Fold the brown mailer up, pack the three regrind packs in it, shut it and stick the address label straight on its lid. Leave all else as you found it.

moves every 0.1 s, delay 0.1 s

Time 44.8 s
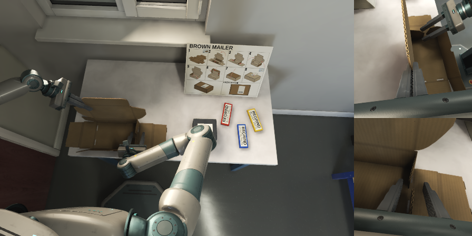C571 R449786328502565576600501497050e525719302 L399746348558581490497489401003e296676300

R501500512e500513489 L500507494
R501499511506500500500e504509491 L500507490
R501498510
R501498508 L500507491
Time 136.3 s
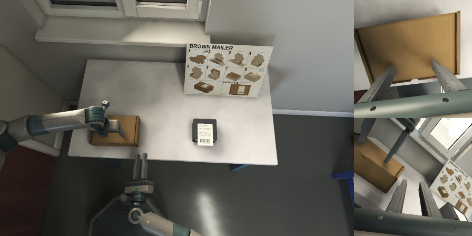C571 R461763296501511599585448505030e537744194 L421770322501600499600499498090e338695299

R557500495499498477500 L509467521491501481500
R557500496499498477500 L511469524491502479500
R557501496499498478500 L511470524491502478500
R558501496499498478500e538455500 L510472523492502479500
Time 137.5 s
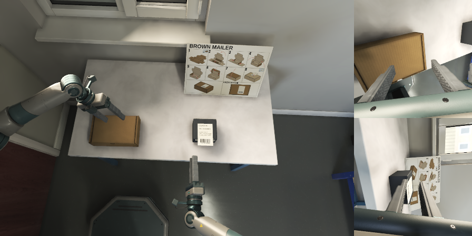C571 R522765293502514599518403513030e575699191 L427750335540590482591459498090e331693298

R529505505500499488500
R519508510499500493500
R509515520499500496500
R504520527
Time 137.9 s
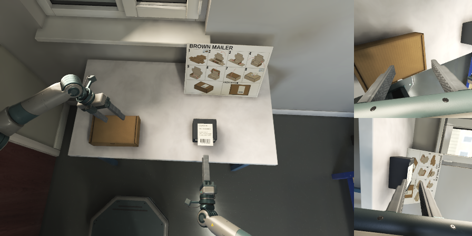C571 R535767294502514599502401514030e577693192 L427751335539590482591460498090e331693298

R501516523
hold
hold
hold
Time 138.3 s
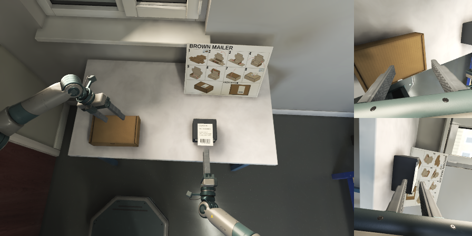C571 R536773302502514599501401514030e574700194 L427751335539590482591460498090e331693298

hold
hold
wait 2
R498499499
hold
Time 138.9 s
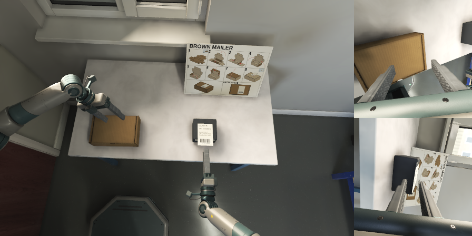C571 R536773302502514599501401514030e574700194 L427751335539590482591460498090e331693298

hold
hold
R500499512e498505508 L499499499500500500460
R501499524e496509513 L499499499500500500460
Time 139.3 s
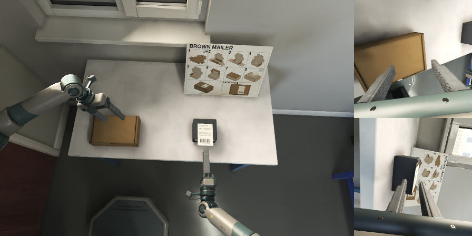C571 R536773302502514599501401514030e574700194 L427751335539590482591460498090e331693298

R501498531501501500500e495511515 L499499499500500500460
R500498527 L499499499500500500489
R499498517 L499499499
hold
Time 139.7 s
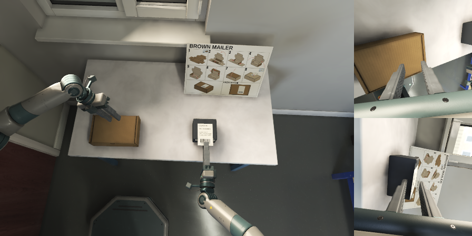C571 R536773312503514599501401514030e573703198 L427751335539590482591460498040e331693298

hold
hold
R499499499500500500470
hold
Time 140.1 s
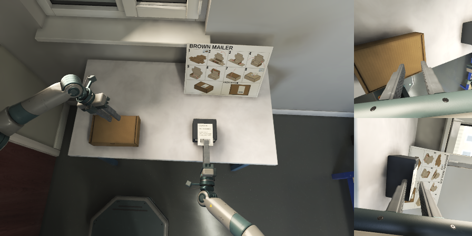C571 R536772313503513599501401513030e573703199 L427751335539590482592460498040e331693298

hold
hold
R499499499
R499495496
